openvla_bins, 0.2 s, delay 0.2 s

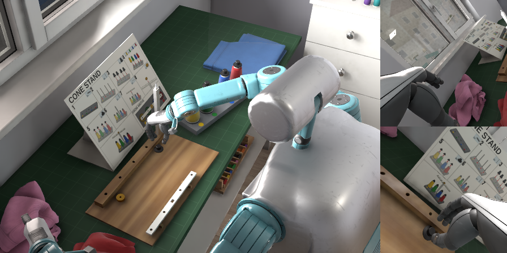R -108 41 1759, 0 73 68, -86 -36 38, 27, tips 15 26 124, 24 68 125, 7 67 125. L -351 278 1214, -19 46 87, 53 79 -31, 96, tips 15 12 123, 21 -106 124, 4 -106 125. Base. Camera 2034, 0 -73 -69

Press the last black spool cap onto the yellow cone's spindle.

130 131 128 128 128 128 71 128 128 128 128 128 128 128 128 128 128 128 128 128 128 128 255 128 128 128 128 128 128 128 128 128 128 128 128
